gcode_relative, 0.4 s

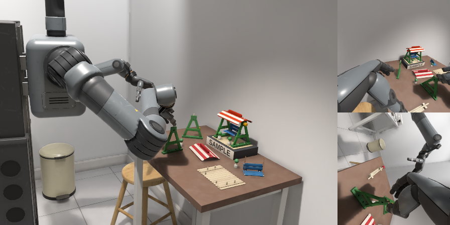R 497 63 147, 60 20 -78, -27 96 4, 24, tips 16 26 124, 25 67 125, 6 67 124, -13 40 66. L 467 303 185, 5 -64 -77, -100 -9 1, 96, tips 17 13 122, 29 -106 123, 6 -107 125, -18 -107 121. Base. Camera 35 -1147 579, 33 90 -29, 94 -34 5

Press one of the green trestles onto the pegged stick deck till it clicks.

T1 G91 G1 X11.4 Y3.8 Z-26.1 A-0.1 B0.0 C-0.5 S24.2
